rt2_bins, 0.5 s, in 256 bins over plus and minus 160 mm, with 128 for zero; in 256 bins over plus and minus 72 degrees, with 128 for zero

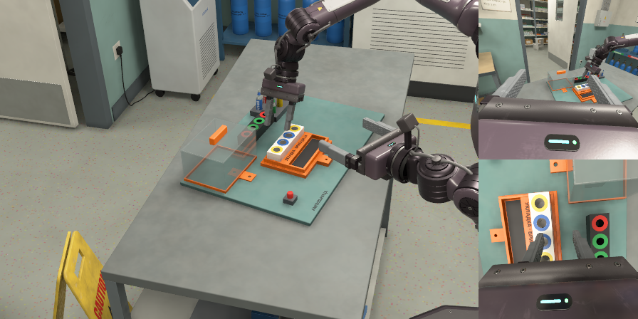R 603 -250 90, 14 36 -92, 93 -36 0, 50. L 424 220 375, 73 -68 -7, -69 -73 -3, 110. Base. Camera 454 1279 1087, 14 -80 -59, -99 -13 -5

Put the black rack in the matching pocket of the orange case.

0 177 81 116 131 127 128 123 128 128 128 128 128 128 0 128 128 128
